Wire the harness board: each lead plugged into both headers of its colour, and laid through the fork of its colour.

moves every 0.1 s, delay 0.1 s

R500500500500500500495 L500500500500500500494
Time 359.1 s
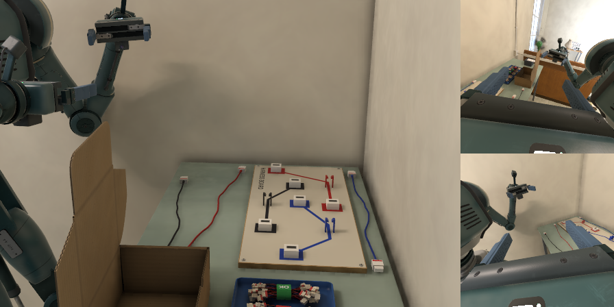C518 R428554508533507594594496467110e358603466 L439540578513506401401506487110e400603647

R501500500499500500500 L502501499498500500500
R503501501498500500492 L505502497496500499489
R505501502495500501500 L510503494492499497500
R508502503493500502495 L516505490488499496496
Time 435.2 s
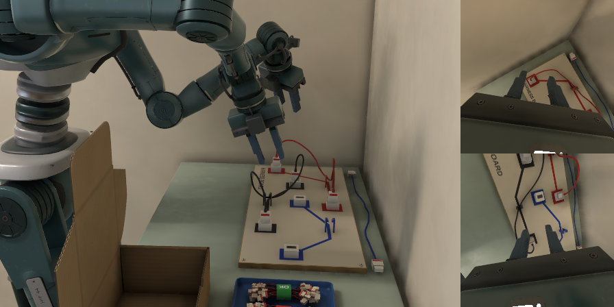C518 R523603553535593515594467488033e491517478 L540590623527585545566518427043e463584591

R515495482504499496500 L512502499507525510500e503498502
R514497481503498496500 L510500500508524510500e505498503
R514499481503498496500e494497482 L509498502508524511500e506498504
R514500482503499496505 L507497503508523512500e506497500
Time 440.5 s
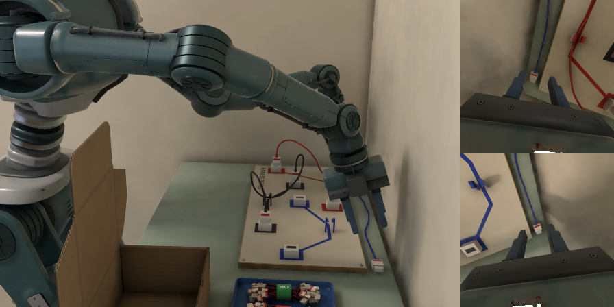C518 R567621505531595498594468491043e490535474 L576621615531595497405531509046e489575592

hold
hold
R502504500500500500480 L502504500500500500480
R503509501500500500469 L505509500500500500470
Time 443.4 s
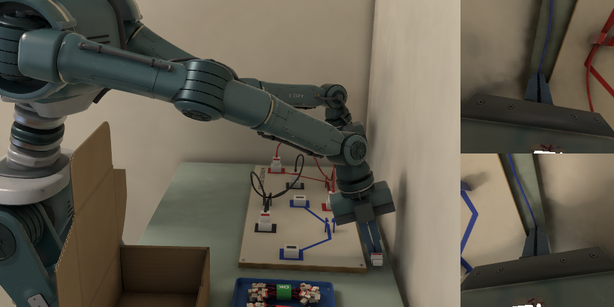C518 R570633507531595498595469493003e490548483 L582632615531595497405531510003e493571597

R490452512 L486454508
R488449514500499501500 L484451510501500500500
R488445516e497458492 L483447512
R489445516 L482446512501500501500
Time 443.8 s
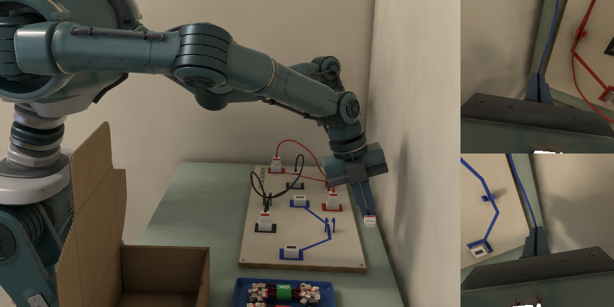C518 R566614512531595498595469493003e490532476 L576614618531595497406531510003e492570589

R490446516 L481447511501500501500
R490448516 L481450510
R492456513500501500500 L484457508
R494465511 L486465506499500501500
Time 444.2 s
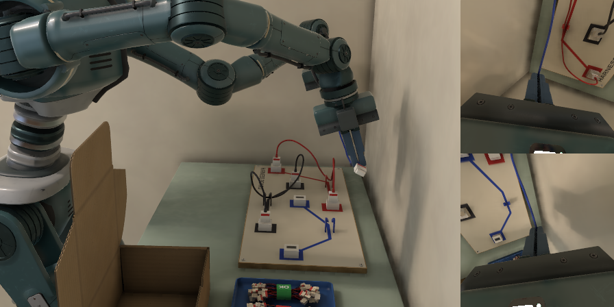C518 R562592518531595497595469493003e488517475 L568592623531595499405531510003e493566585

R495476508 L490476504
R497484505 L493485503499500500500
R499492502 L497493501
R500498501 L499497500
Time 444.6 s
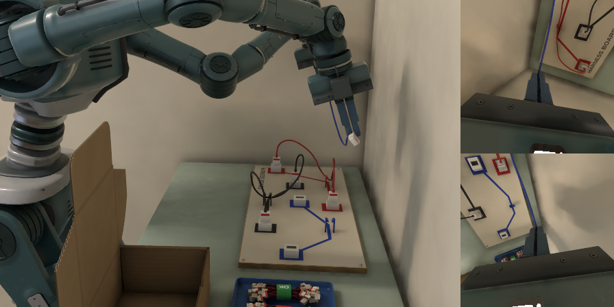C518 R560581521531595497595469492003e487511475 L564581625530595498405530510003e494562585

hold
hold
hold
hold
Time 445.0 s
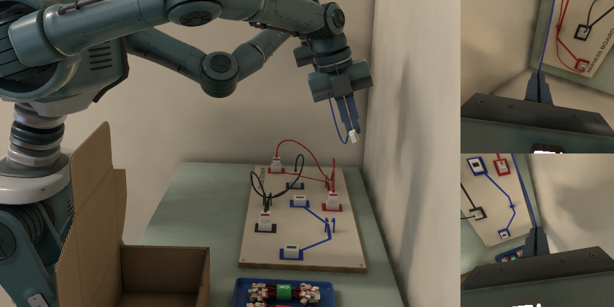C518 R560580522531595497595469492003e487511475 L563580625531595497405531510003e494562585

hold
hold
hold
hold
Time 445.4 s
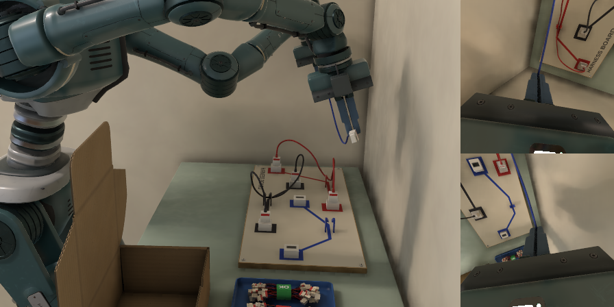C518 R560580522531595497595469492003e487511475 L563580625531595497405531510003e494562585

B493498500
B482495500
B469491500
B457488501
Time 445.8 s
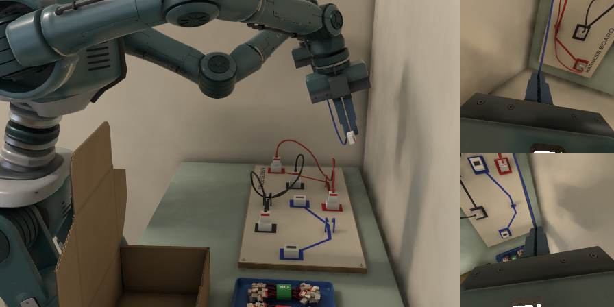C518 R557580521531595497595469492003e484511475 L561581624530595497405530510003e491562584

B448485501
B442484501
B438483500
B437483500
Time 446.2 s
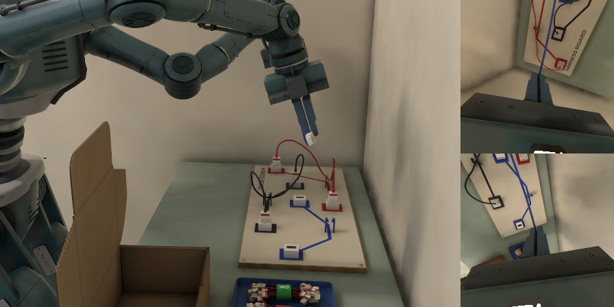C518 R536580518531595497595469493003e463511471 L539580621531595497405531509003e470562581

B438483501
B444484501
B452486501
B461489500
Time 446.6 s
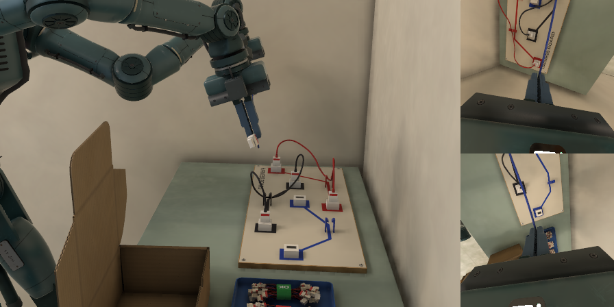C518 R509579514531595497595469493003e437511467 L513580617531595497405531509003e444562576

B473493500
B486497500
hold
hold
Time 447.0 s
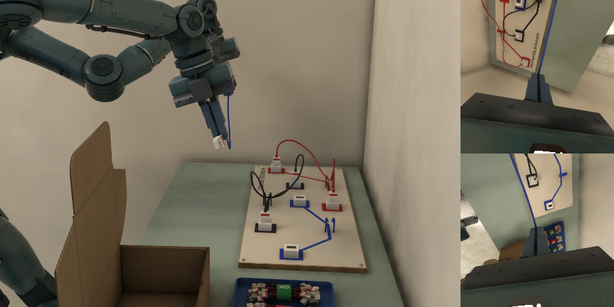C518 R496579511531595497595468493003e424511464 L500579614531595498405531509003e431562574

hold
hold
hold
hold
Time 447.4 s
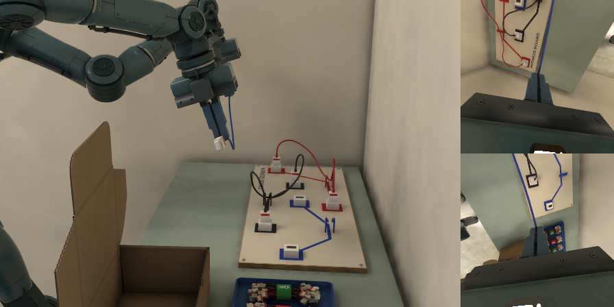C518 R497580512531595497595469493003e425511465 L500580614531595497405531509003e432562574

hold
hold
hold
hold
